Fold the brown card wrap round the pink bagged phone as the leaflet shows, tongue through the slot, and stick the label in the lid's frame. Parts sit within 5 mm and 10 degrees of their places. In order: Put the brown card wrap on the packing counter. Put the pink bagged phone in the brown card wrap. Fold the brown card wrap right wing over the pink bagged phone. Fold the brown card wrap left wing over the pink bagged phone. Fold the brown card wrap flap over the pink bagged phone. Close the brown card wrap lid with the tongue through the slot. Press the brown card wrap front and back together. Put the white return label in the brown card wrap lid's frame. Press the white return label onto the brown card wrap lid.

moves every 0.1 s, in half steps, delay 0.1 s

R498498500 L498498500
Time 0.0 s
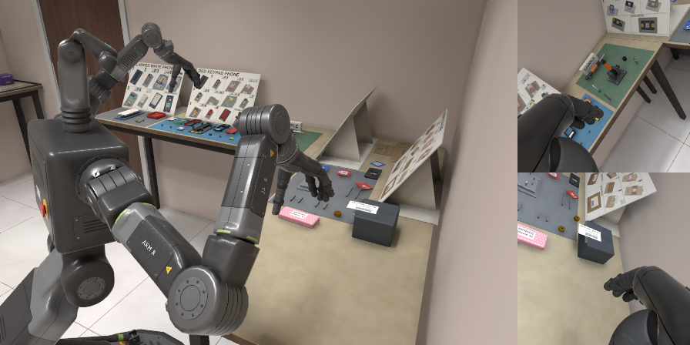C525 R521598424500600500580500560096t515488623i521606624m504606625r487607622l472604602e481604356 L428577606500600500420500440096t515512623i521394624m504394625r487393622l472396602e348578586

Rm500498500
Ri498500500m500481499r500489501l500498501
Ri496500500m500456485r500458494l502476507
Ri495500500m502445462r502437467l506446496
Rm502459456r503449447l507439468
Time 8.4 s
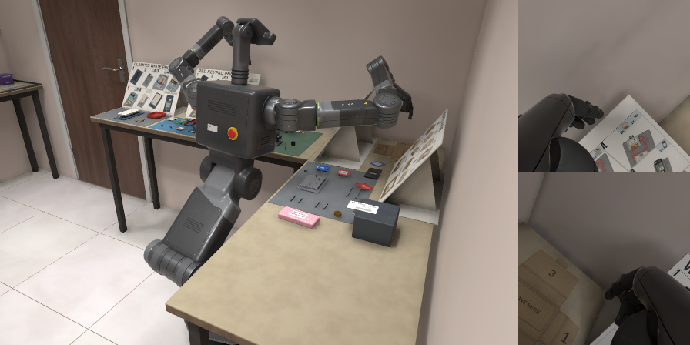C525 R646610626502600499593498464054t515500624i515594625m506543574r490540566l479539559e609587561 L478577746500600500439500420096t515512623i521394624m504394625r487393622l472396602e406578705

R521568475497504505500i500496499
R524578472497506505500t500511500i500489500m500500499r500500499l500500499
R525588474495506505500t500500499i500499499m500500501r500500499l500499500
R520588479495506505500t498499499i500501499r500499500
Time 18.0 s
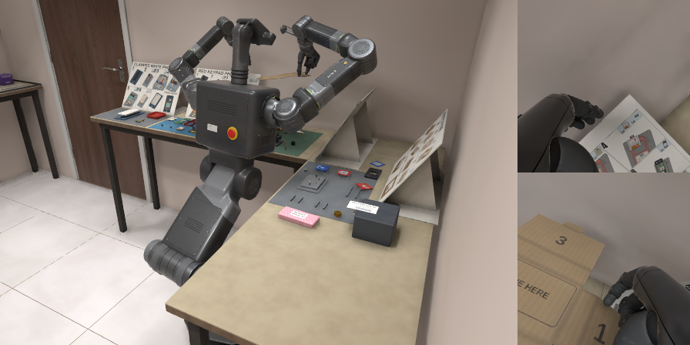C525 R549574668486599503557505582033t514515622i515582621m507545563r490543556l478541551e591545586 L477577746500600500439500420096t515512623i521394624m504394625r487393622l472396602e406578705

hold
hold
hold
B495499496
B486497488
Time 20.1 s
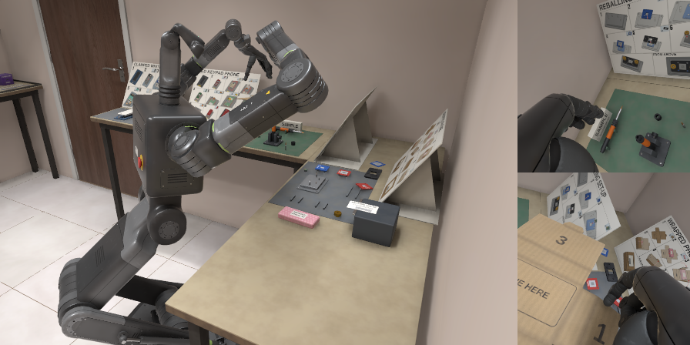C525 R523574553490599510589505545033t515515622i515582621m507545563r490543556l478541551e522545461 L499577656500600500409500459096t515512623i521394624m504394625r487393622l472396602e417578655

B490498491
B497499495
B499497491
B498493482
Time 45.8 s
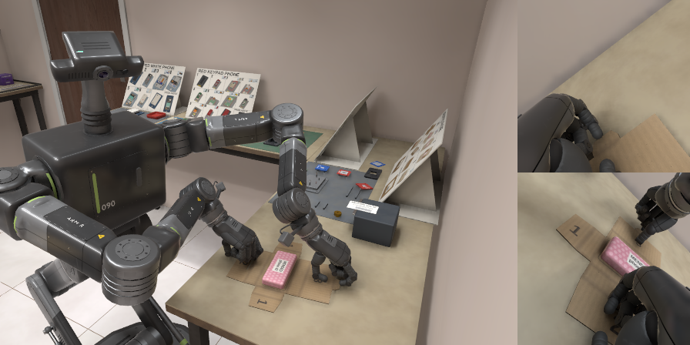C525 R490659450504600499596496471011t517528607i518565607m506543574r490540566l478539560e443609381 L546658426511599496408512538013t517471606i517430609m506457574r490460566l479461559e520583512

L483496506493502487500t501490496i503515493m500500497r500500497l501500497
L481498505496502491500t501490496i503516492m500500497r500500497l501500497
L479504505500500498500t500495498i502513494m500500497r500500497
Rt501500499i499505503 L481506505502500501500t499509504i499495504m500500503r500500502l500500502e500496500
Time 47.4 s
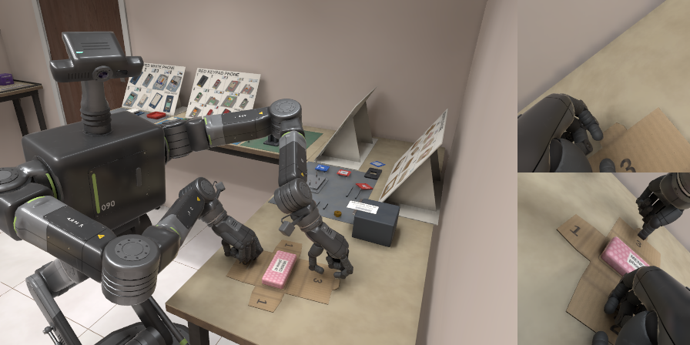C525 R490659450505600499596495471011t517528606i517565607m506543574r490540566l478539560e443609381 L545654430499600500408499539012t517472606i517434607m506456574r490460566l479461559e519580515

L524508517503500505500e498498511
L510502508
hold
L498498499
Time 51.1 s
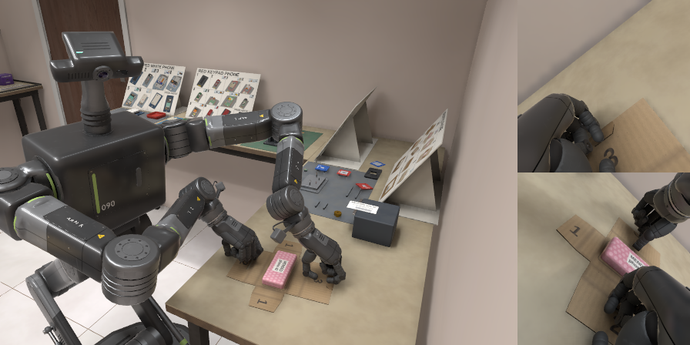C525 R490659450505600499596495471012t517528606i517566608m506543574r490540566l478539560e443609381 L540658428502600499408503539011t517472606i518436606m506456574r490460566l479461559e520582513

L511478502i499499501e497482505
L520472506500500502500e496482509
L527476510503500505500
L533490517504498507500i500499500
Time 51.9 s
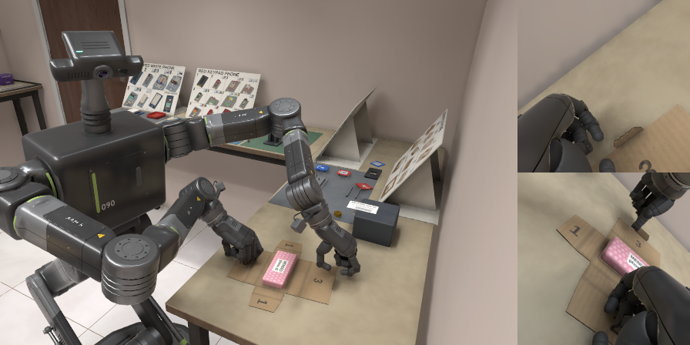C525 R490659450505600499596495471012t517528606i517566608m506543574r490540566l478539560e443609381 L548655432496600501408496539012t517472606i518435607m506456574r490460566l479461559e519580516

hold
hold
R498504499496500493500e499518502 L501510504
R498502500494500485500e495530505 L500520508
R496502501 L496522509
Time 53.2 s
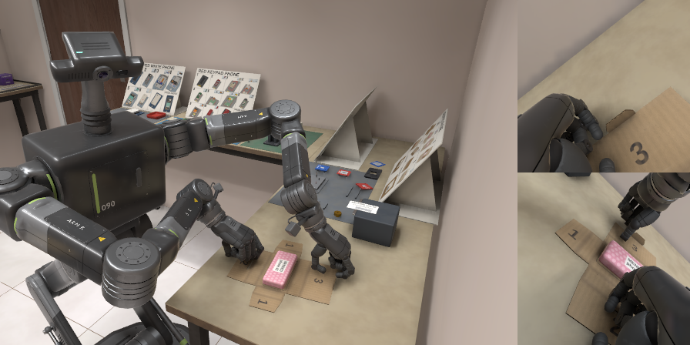C525 R491658450510600497595490471015t517526607i517569609m506543574r490540566l478539560e443611381 L546658435497600501408497539013t517472607i517432609m506456574r490460566l479461559e519581519

R501474498501500504500t500503499i500496498 L492470502i500503499
R503474497t500507497i501493497m500500498r500500498l501500498 L488468503
R507472496t501510496i502491496m500500497r500500497 L486466503i500504498
R511472493m500500497r500500497l501500497 L482468504
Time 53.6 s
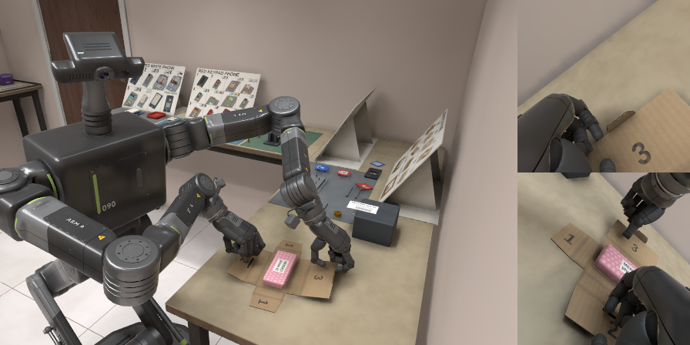C525 R491654450507600498596493472013t517526607i518564607m506543573r490540565l479539559e443608381 L545652435497600500408497539013t517472607i517431609m506456574r490460566l479461559e518578520

R517472492t501502499i500503501m500500502r500500502l500500501 L479470505i501506498
R521476491t501501500m500500502r500500502 L475474506i501507497
R521480491i499505502m500500502r500500502 L473478508i501509497
R521484491t500503499m500500501r500500501e502484500 L471482509i501509496
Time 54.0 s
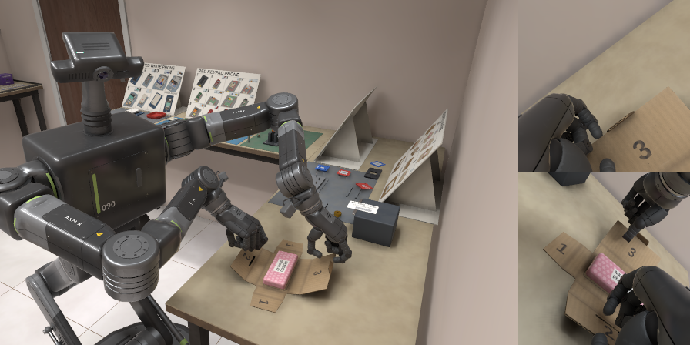C525 R494649449507600498596493472013t517526607i518565607m506543573r490540565l479539559e443606380 L542646436497600500408497538014t517472607i517430609m506456574r490460566l479461559e517576523

R518486490t500500499i499503500 L475484508t500502500i501506497
R502484491 L493482506
R486484491500498500500t500501500i500499500 L515480505502504500500t500501500i500500501
R479486480500482500500t500501500i500498500 L514484515500518498500t500499500i499498502
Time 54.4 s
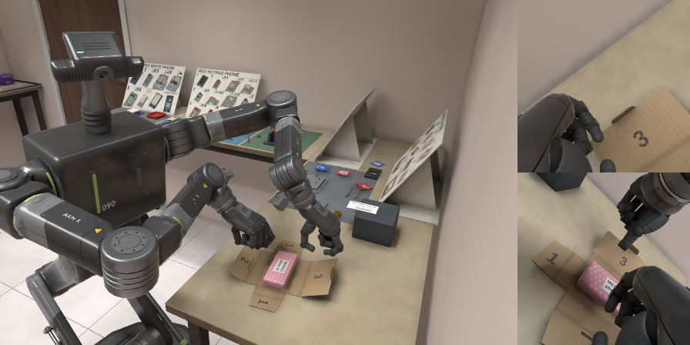C525 R496646447507600498596493472013t518527606i517568607m506543574r490540566l479539559e443604379 L539643438497600501408497539012t517473607i518437606m506456574r490460566l479461559e516575525

R481490461500462500500 L501492533500538498500e482510562
R483492444500444500500 L493496549497554497500i500498501e471520587
R483492436500436500500 L490498556497564497500e463526595
R486494431500432500500 L487500558495568497500e458534592
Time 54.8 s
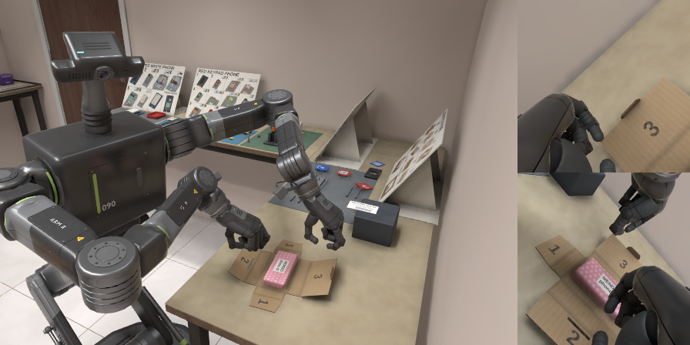C525 R493644439507600499600493499011t518528606i517566608m506543574r490540566l479539559e432602363 L540642445498600501422498563012t517472607i518434608m506456574r490460566l479461559e511578540

R490498429500430502500 L485502557495570497500e455536582
R498502429502430501500 L478506554495570497500e459536569
R506504431502430501500 L473512551495570497500e464532558
R518508434502432500500e465488473 L467516545495568497500e470526540
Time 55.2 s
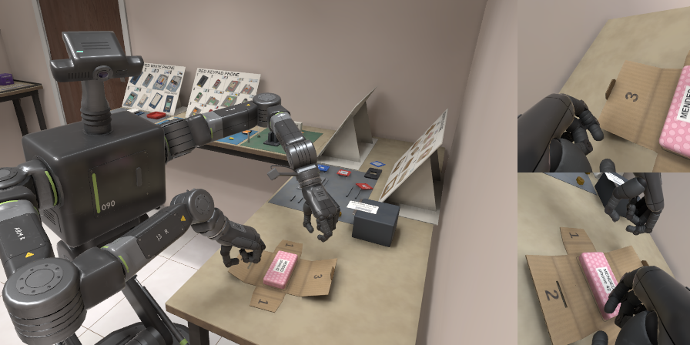C525 R492645425506600502589494546011t518528606i517566608m506543574r490540566l479539559e418599349 L537643456500600498460502592012t517472607i518434608m506456574r490460566l479461559e503585554

R527510440502436500500 L464518539496566499500
R532514445502436500500 L461520534496564499500
R535518449500434500500 L458520530496566499500
R531516456500440498500 L461518526496560501500
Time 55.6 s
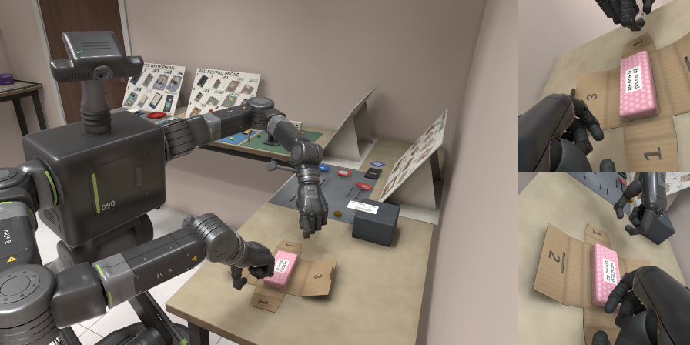C525 R498647413503600505560494580011t518528606i517566608m506543574r490540566l479539559e418603350 L530647464500600494505506600012t517472607i518434608m506456574r490460566l479461559e500589559

R525512465501452498500 L468514522498550500500
R513506478501470498500 L478508513498530500500
R504502491500486498500
hold
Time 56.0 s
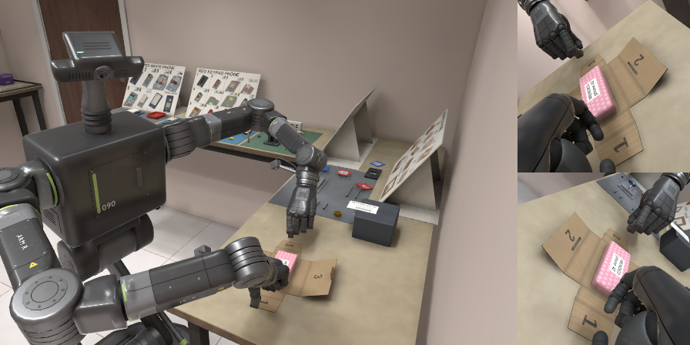C525 R503650407503600507534492594011t518528606i517566608m506543574r490540566l479539559e423606354 L525650467498600493533508594012t517472607i518434608m506456574r490460566l479461559e500590559

hold
hold
R500516498500500500500 L498518499502500500500
R501534496 L498538499
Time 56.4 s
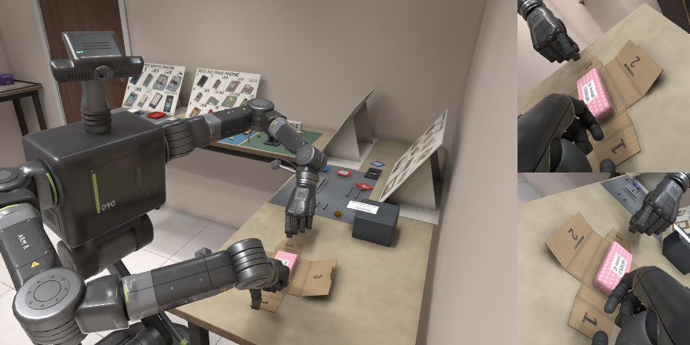C525 R503650407503600506534493594011t518528606i517566608m506543574r490540566l479539559e423607355 L524650467497600493533508594012t517472607i518434608m506456574r490460566l479461559e500590558

R500542498500500502500 L498544499
R498534500e503510505 L497532497
R499522502 L495522497
R499510504 L495512497
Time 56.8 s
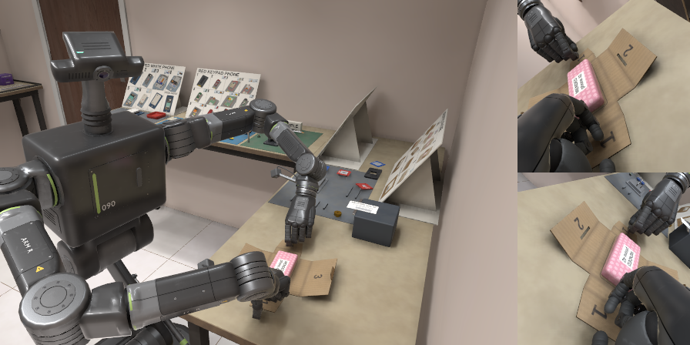C525 R503658407502600507534493594011t518528606i517566608m506543574r490540566l479539559e424610356 L524658467497600493533507594012t517472607i518434608m506456574r490460566l479461559e502590556

R499504506 L494504493
R500500508 L494502491
R502500508 L493502489
R502498508 L494500491i499499501
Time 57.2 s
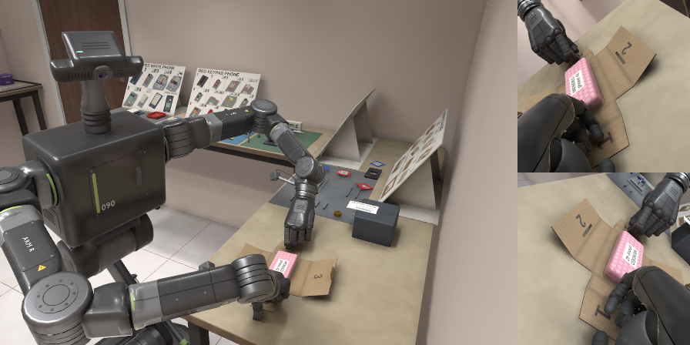C525 R503659408502600507534493594011t518528606i518565607m506543574r490540566l479539559e424610357 L524659466498600493533507594012t517472606i518435607m506456574r490460566l479461559e502590556

R501492506t500500501i500501501 L494494493
R499482504 L495486495e503490497
R499476504 L495478495
R497474507 L494474493t500499499
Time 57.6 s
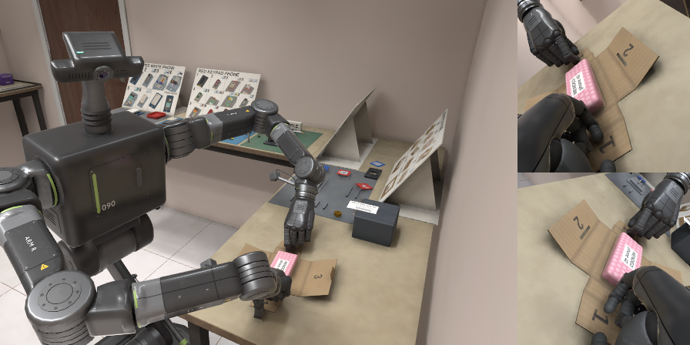C525 R504657409502600506534493594013t518527608i518566608m506543574r490540566l479539559e425609357 L524658465497600494533507594013t518473607i517434608m506456574r490460566l479461559e503589555

R498476511 L492476492t500498499
R501476512t499502498 L493476489
R504478516t499503498 L492478485t500497498
R504480518 L492480483t500496497
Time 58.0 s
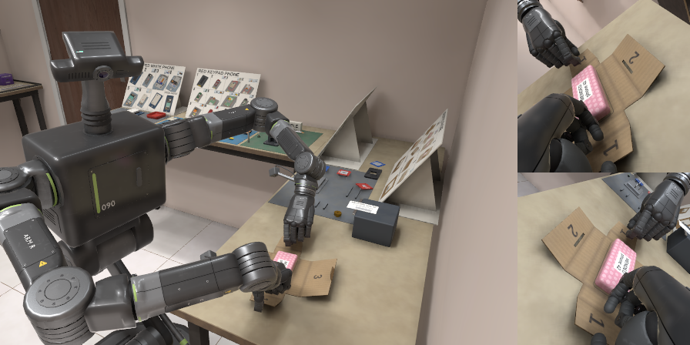C525 R504653410502600506534493594014t518526608i518566608m506543574r490540566l479539559e426607357 L523653463498600494533507594015t518475608i517434608m506456574r490460566l479461559e503588555

R504484518t499504498 L492482483t500495497
R503486514t499501498i499502499 L492484485t499498498i500498499
R501480506 L494478493
R495472497501500496500t500499500i500502500 L500470500498500500500t500501501
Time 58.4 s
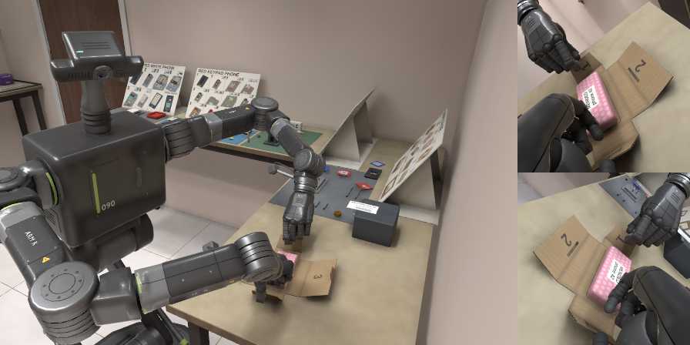C525 R505650413502600506534493594012t516528605i517567608m506543574r490540566l479539559e427605358 L522650461497600493533507594012t517472605i517433608m506456574r490460566l479461559e503587554

R487472497502500481500t501498501 L508462500483500506500t500502501
R480480501504500462500 L517458494468500512500t500502501
R476484503504502446500e426524447 L521462491462500513500t500502501
R472482504506502437500e414532448 L521466491464500513500
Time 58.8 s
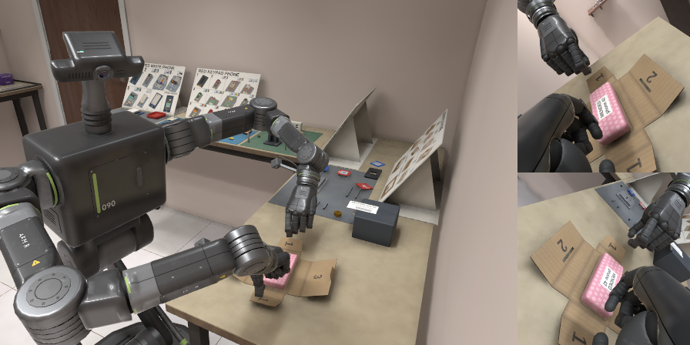C525 R504646413519598508532486594014t517526606i517569608m506543574r490540566l479539559e418607350 L525643460492598479533522592015t517473606i517432607m506456574r490460566l479461559e501589557

R471480507507502433500 L511478493477500507500
R473482508507502433500
R477486507507502441500
R481488505506502455500
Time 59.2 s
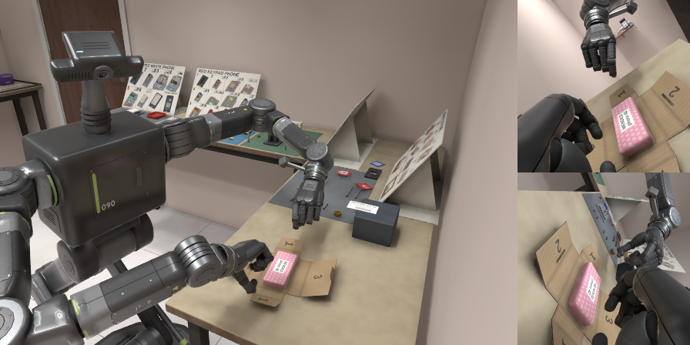C525 R500642414561579511523469592015t517526606i517569608m506543574r490540566l479539559e401617344 L527640458488593466531536588015t517474607i517432607m506456574r490460566l479461559e501589557

R490492502503500477500
hold
R498500500500500498500
hold
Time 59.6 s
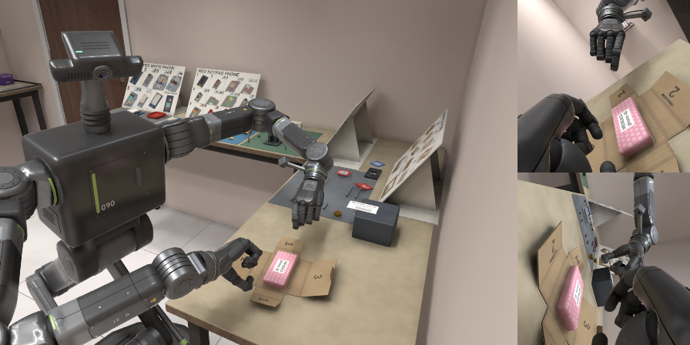C525 R499640415572569512518465592015t517526606i517569608m506543574r490540566l479539559e398619343 L527640458488593466531536588015t517474607i517432607m506456574r490460566l479461559e501589557

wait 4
R498498499
hold
hold
Lt500501501i499499503
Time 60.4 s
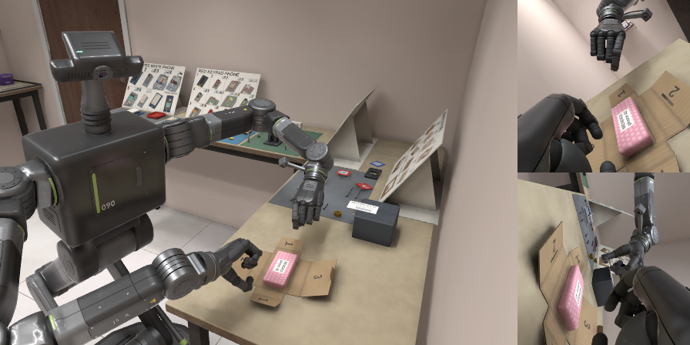C525 R499640415572568512519465592015t517526606i517569608m506543574r490540566l479539559e397620343 L527640458488593467531535588015t517474607i517432607m506456574r490460566l479461559e501589557

Lt501506508i498491511
Lt500519517i497478517
Lt500530516i499470513
Lt498530507i501477505
Lt498518500i501486499
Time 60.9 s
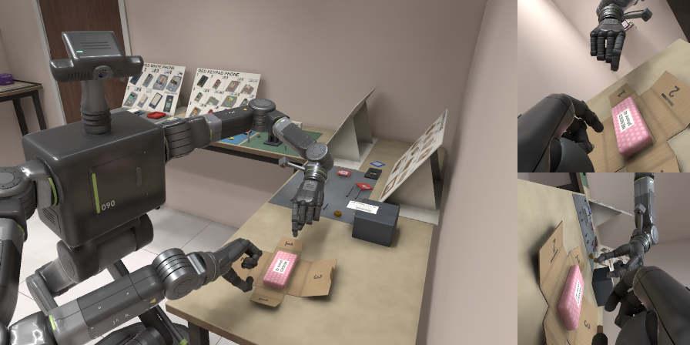C525 R499640415572568512519465592015t517526606i517569608m506543574r490540566l479539559e397620343 L527640458488593467531535588054t517499625i514403625m506456574r490460566l479461559e501589557

Lt498509498
Li500497499
hold
Rt500499502i499501502
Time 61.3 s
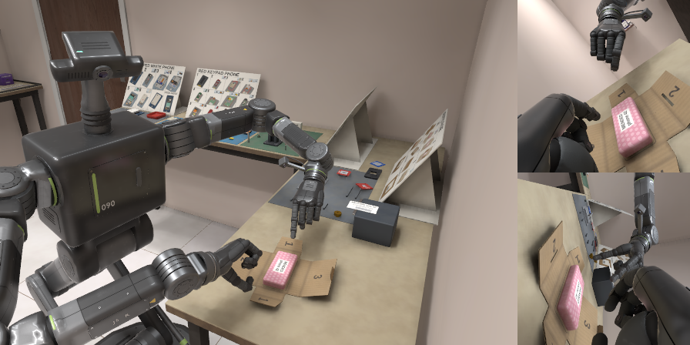C525 R499640415572568512519465592015t517526606i517569608m506543574r490540566l479539559e397620343 L527640458488593467531535588071t515512623i515396624m506456574r490460566l479461559e501589557

Rt501494509i498508510
Rt500481517i497522517
Rt499470515i498529513
Rt498470507i501523505
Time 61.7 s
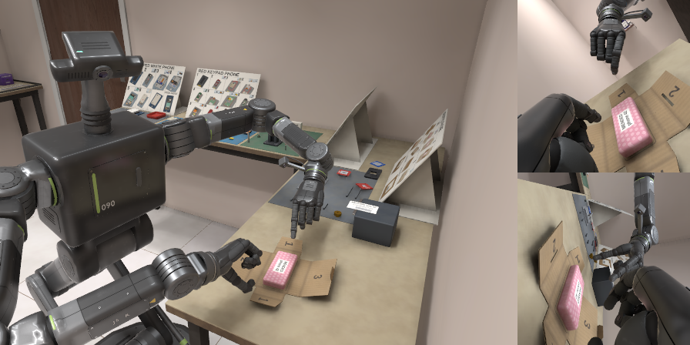C525 R499640415572568512519465592035t518514620i514585623m506543574r490540566l479539559e397620343 L527640458488593467531535588071t515512623i515397625m506456574r490460566l479461559e501589557

Rt499481501i501513500
Rt499492499i501507499
Rt499497499
hold
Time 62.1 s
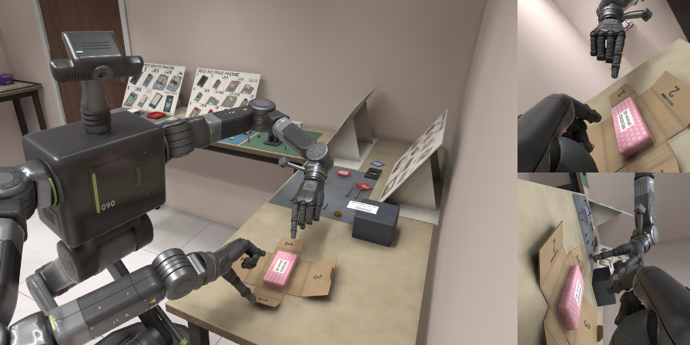C525 R499640415572568512519465592070t516489623i515605624m506543574r490540566l479539559e397620343 L527640458488593467531535588071t515512623i515397625m506456574r490460566l479461559e501589557

Rt499505501i500499500 L498498500t500498501i500502501
R495508495t500510502i500493502 L499508502t500493502i500505501
R494522491t500510501i500489501 L499520504t500492501
R494530491 L497528503t500495501i500504500
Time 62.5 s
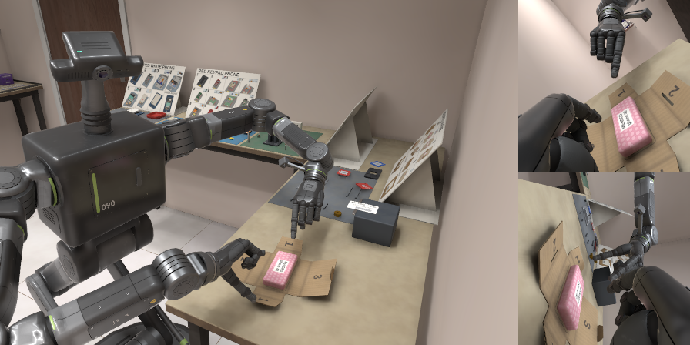C525 R499641414572568512519465592062t515495624i515601625m506543574r490540566l479539559e396621343 L527641458488593466531536588065t515508624i515401626m506456574r490460566l479461559e501590557

R497530495t500504500i500495500 L496528501t500497500
R498528499t500503500i500497500 L498526499m500500499
R499526502t500502500 L498524499t500498500i500502500m500500498r500500498l500500499
R499518506 L497518495i499500500m500501500r500499500l500500501
